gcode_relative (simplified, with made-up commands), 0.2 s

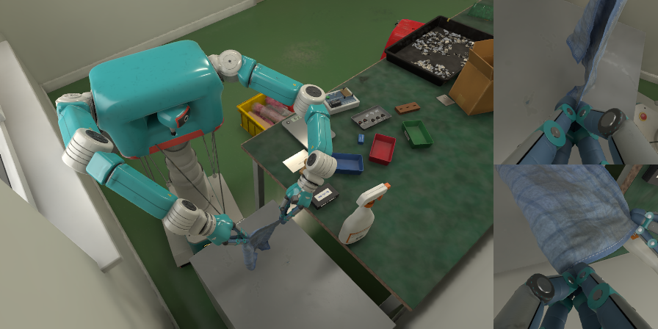R 621 66 915, 22 65 -73, 21 70 68, 0, tips 0 -2 123, 6 0 128, 0 4 127, -8 0 128. L 589 216 853, 16 -65 -75, -27 -76 60, 0, tips 0 4 124, 8 0 128, 0 -6 128, -5 0 127. Camera 1002 -49 1756, -58 22 -79, 41 91 -5

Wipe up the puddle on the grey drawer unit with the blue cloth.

T1 G91 G1 X5.1 Y0.6 Z-6.3 A1.2 B4.0 C-5.7 S0.0
T2 G91 G1 X4.8 Y4.6 Z4.5 A1.8 B-1.4 C0.8 S0.0
